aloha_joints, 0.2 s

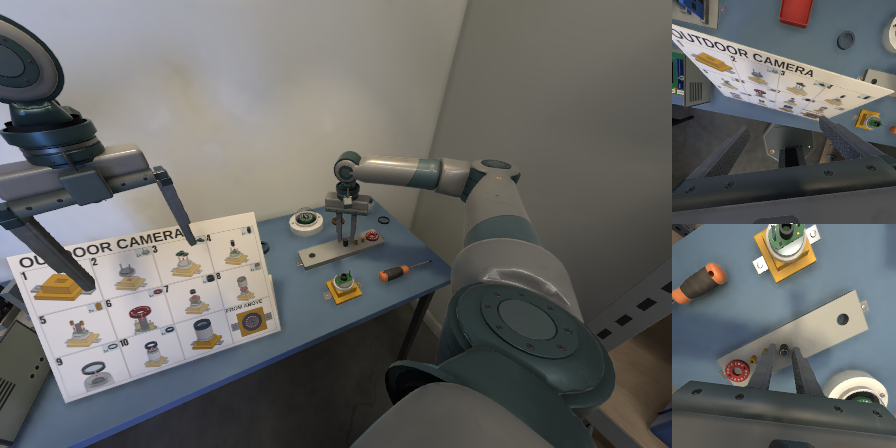R joints 83 76 -84 108 88 -90 -92, 513 -496 48, 0 0 -100, 82 57 0, 30. L joints 113 14 -85 97 -66 97 -95, 522 -20 289, 0 0 -100, 0 -100 0, 128. Torso joints 671. Base. Camera 118 -63 550, 57 -56 -60, -70 -72 0
[1.975, 0.244, -1.491, 1.685, -1.159, 1.694, -1.658, 1.00, 1.441, 1.321, -1.459, 1.886, 1.533, -1.565, -1.610, 0.23, 0.671, 0.000, 0.000, 0.000]

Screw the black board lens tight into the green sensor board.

[1.975, 0.244, -1.491, 1.685, -1.159, 1.694, -1.658, 1.00, 1.442, 1.320, -1.458, 1.884, 1.535, -1.566, -1.612, 0.09, 0.671, 0.000, 0.000, 0.000]
